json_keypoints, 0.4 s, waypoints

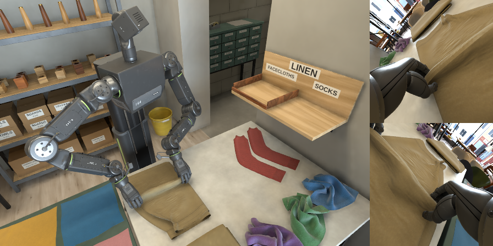R 299 -307 15, 1 10 -99, 99 -12 0, 21, tips 13 23 105, 18 56 106, 3 56 105, -10 51 102, -24 53 92. L 382 -87 15, 0 0 -100, -96 29 0, 9, tips 15 -35 101, 17 -55 105, 3 -58 104, -10 -54 102, -24 -55 92. Base. Camera 929 -602 907, -56 59 -58, 76 64 -8
{"right": {"points": [297.6, -319.1, 134.6, 278.8, -304.6, 15.3, 319.1, -309.3, 15.3], "thumb": [12.9, 23.2, 104.6], "index": [18.2, 56.3, 105.9], "middle": [3.2, 56.2, 105.3], "ring": [-10.4, 51.4, 102.4], "little": [-23.5, 52.5, 92.0]}, "left": {"points": [381.6, -87.4, 135.0, 368.0, -83.0, 15.0, 395.7, -91.4, 15.0], "thumb": [14.8, -35.3, 100.9], "index": [17.3, -55.3, 104.7], "middle": [3.2, -58.3, 104.5], "ring": [-10.4, -53.7, 102.3], "little": [-23.6, -55.4, 92.1]}, "base": [0.0, 0.0, 0.000]}

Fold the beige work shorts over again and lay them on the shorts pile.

{"right": {"points": [292.1, -318.9, 131.2, 281.3, -305.4, 11.9, 304.3, -308.1, 11.8], "thumb": [12.7, 26.5, 104.0], "index": [17.2, 50.0, 105.2], "middle": [3.3, 52.9, 104.7], "ring": [-10.4, 47.0, 101.7], "little": [-23.6, 47.9, 92.0]}, "left": {"points": [377.8, -85.5, 130.6, 367.7, -81.6, 10.7, 386.8, -87.4, 10.5], "thumb": [14.7, -44.3, 98.0], "index": [17.2, -45.1, 101.8], "middle": [3.1, -50.7, 103.6], "ring": [-10.4, -51.7, 102.3], "little": [-22.9, -52.4, 92.1]}, "base": [0.1, -0.1, -0.001]}
